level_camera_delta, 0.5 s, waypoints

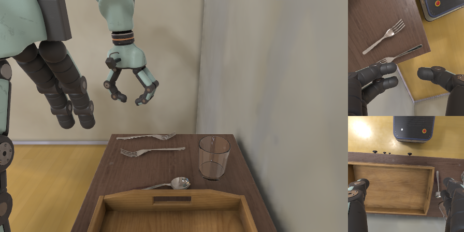R -139 157 204, 0 100 0, -1 0 100, 152, tips 0 -92 177, 15 90 178, -15 90 178. L -124 295 654, 7 100 0, -95 7 30, 37, tips 0 33 159, 15 -26 160, -15 -26 160. Camera 423, 1 47 88, 100 -1 0

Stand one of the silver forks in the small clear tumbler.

R500500500 L494526488505544498482t500486495i500508497m500508497
